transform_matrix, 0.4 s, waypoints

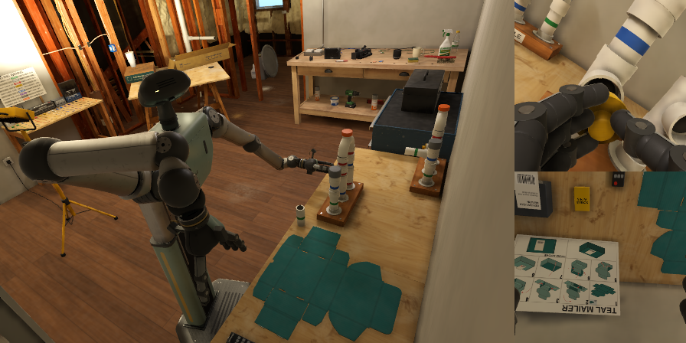R 405 -497 545, 16 -1 -99, 14 99 1, 126, tips 0 -75 145, 23 74 147, 0 74 147, -23 74 147. L 603 543 128, 96 -29 1, -25 -83 50, 12, tips 0 17 145, 23 -3 145, 0 -12 147, -23 -7 147. Base. Camera 665 -900 1102, -27 79 -55, 96 24 -13
right matrix: -0.977 0.138 0.163 0.405 0.138 0.990 -0.014 -0.497 -0.163 0.009 -0.987 0.545; gripper: 0.126; thumb: 0.000 -0.075 0.145; index: 0.023 0.074 0.147; middle: 0.000 0.074 0.147; ring: -0.023 0.074 0.147
left matrix: 0.138 -0.254 0.957 0.603 0.480 -0.829 -0.289 0.543 0.866 0.499 0.007 0.128; gripper: 0.012; thumb: 0.000 0.017 0.145; index: 0.023 -0.003 0.145; middle: 0.000 -0.012 0.147; ring: -0.023 -0.007 0.147
base: 0.000 0.000 0.000

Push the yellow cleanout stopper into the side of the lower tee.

right matrix: -0.977 0.138 0.163 0.404 0.138 0.990 -0.014 -0.497 -0.163 0.009 -0.987 0.545
left matrix: 0.139 -0.248 0.959 0.605 0.482 -0.829 -0.284 0.544 0.865 0.502 0.004 0.127; gripper: 0.000; thumb: 0.000 0.010 0.143; middle: 0.000 -0.002 0.143; ring: -0.023 -0.004 0.145
